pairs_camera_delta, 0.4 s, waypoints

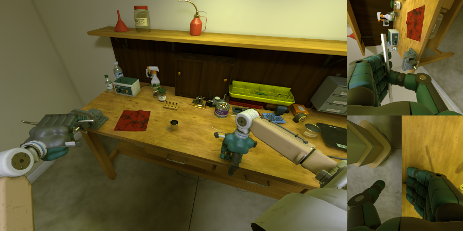R 302 232 759, -3 82 57, 29 -54 79, 60, tips 0 -72 180, 43 14 183, 14 14 183, -14 14 183, -43 14 183. L -427 63 615, -6 -22 97, 3 97 23, 0, tips 0 -29 148, 43 -48 185, 14 -48 185, -14 -48 185, -43 -48 185. Camera 695, 0 -76 -65

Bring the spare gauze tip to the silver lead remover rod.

R: position x=+2 y=-4 z=-4 rotation rx=-0.4 ry=+0.1 rz=+0.1 grip=-5 thumb thumb_x=+0 thumb_y=+0 thumb_z=+0 index index_x=+0 index_y=-5 index_z=+1 middle middle_x=+0 middle_y=-5 middle_z=+1 ring ring_x=+0 ring_y=-5 ring_z=+1 little little_x=+0 little_y=-5 little_z=+1 | L: position x=+1 y=-1 z=+1 thumb thumb_x=+0 thumb_y=-5 thumb_z=-3 index index_x=+0 index_y=+11 index_z=-1 middle middle_x=+0 middle_y=+11 middle_z=-1 ring ring_x=+0 ring_y=+11 ring_z=-1 little little_x=+0 little_y=+11 little_z=-1
